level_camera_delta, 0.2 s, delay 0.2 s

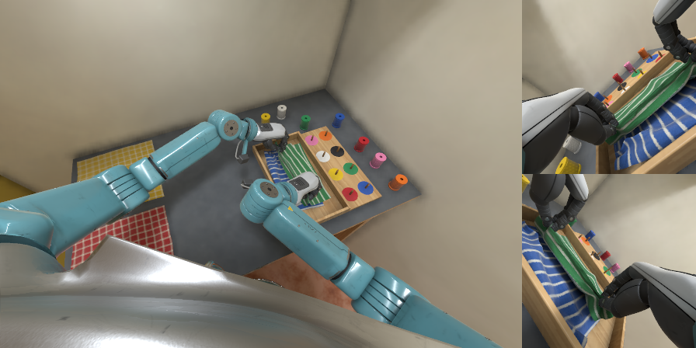R 131 534 263, 31 95 8, 76 -30 58, 0, tips 19 44 123, 21 55 125, 4 48 123. L 59 535 432, 27 95 12, -88 30 -38, 0, tips 12 -45 122, 22 -51 125, 4 -55 125. Base. Camera 1366, 0 85 53, 100 0 0

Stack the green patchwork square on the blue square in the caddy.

R497503498500500501500t501531483i498476488m501494496 L497502500500500500500t507471484i497521488m501512494 B500500500
